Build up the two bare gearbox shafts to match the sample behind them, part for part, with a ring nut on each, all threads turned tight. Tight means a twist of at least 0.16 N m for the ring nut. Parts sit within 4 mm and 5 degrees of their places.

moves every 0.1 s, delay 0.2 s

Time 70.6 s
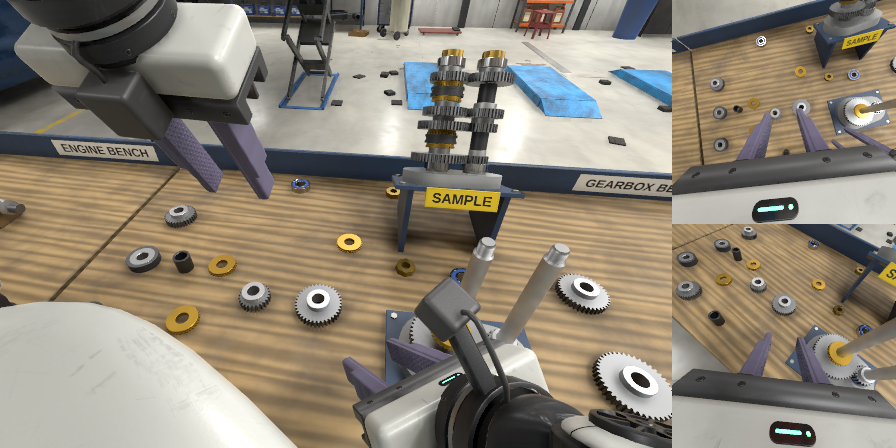C540 R511588298470573561590500544045e604538238 L478545323510589544598500478047e408512324 E540540

R463504498501481501500e488500512
R463504497501481502500e487500512
R464504497501481502500
R465506498501481502500
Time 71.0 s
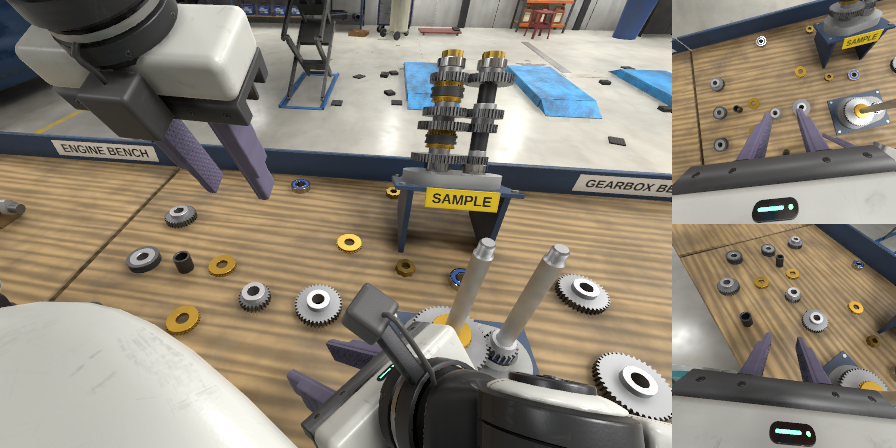C540 R492590297451572549571500570045e597539245 L478545323510589544598500478047e408513324 E540540

R466508498501481501500
R466511498501481501500
R468514498501481502500
R470516497501482502500
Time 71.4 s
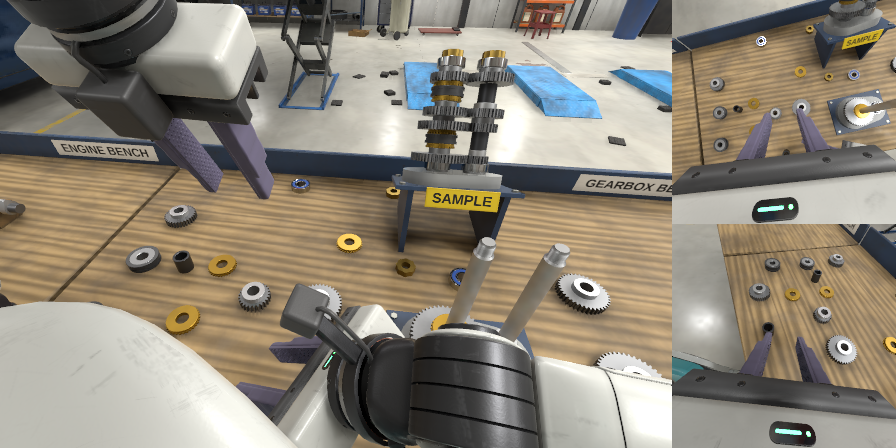C540 R479592296439570536551500586045e592539249 L478545323510589544598500478047e408512324 E540540

R475515498501485501500
R482512498500488501500
R491506499500493501500
hold
